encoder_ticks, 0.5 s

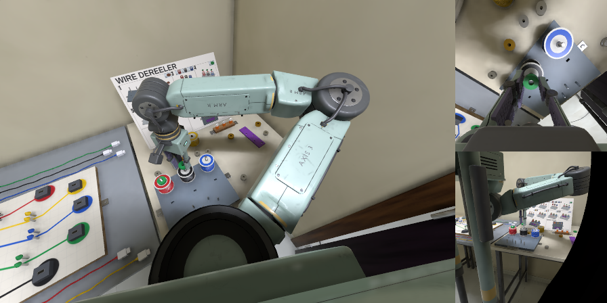R joints 55 105 -76 136 -70 88 -68, 528 92 895, 0 0 -100, -48 -88 0, 27. Torso joints 619. Base. Head -10 54. Camera 228 -12 1339, 58 -10 -81, -17 -99 0
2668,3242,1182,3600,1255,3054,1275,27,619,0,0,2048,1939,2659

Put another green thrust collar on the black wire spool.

2667,3235,1163,3606,1237,3045,1278,22,619,0,0,2048,1940,2659
